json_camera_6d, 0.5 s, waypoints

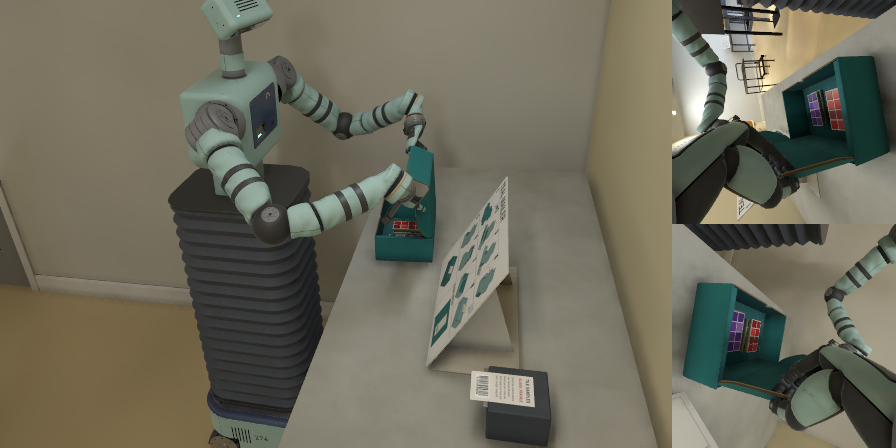R 219 -40 1552, 73 47 50, -30 -43 85, 2, tips 12 34 102, 17 45 102, 4 53 105. L 269 -176 1784, 61 79 -4, 62 -45 64, 2, tips 11 -32 102, 14 -43 103, 4 -49 103. Base. Camera 922, -7 -87 -49
{"right": {"position": [0.219, -0.040, 1.552], "rotation": [-0.617, 0.769, 0.167, -0.303, -0.428, 0.852], "gripper": 0.002, "thumb": [0.012, 0.034, 0.102], "index": [0.017, 0.045, 0.102], "middle": [0.004, 0.053, 0.105]}, "left": {"position": [0.269, -0.176, 1.784], "rotation": [-0.488, 0.420, 0.765, 0.621, -0.449, 0.642], "gripper": 0.002, "thumb": [0.011, -0.032, 0.102], "index": [0.014, -0.043, 0.103], "middle": [0.004, -0.049, 0.103]}, "base": [0.000, 0.000, 0.000]}

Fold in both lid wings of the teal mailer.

{"right": {"position": [0.215, -0.044, 1.568], "rotation": [-0.602, 0.717, 0.350, -0.114, -0.511, 0.852], "gripper": 0.000, "thumb": [0.016, 0.053, 0.093], "index": [0.017, 0.032, 0.098], "middle": [0.004, 0.042, 0.101]}, "left": {"position": [0.259, -0.166, 1.774], "rotation": [-0.541, 0.550, 0.636, 0.460, -0.439, 0.772], "gripper": 0.000, "thumb": [0.015, -0.051, 0.094], "index": [0.016, -0.029, 0.097], "middle": [0.004, -0.042, 0.101]}, "base": [0.000, 0.000, 0.000]}
